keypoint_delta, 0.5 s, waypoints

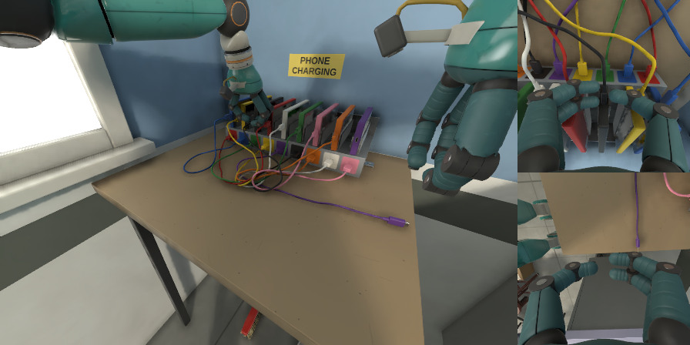R 169 105 158, 0 100 1, 54 0 84, 14, tips 0 -16 129, 12 15 131, -12 15 131. L -17 163 514, 15 96 23, -84 0 55, 12, tips 0 15 129, 12 -13 130, -12 -13 130. Base. Head 29 32. Camera 252, 0 53 85, 100 0 0

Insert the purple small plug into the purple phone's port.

R498490471504499504499499496t500500500i500500500m500500499 L491470480493499505508499495t500505500i500494500m500493500 B500500500
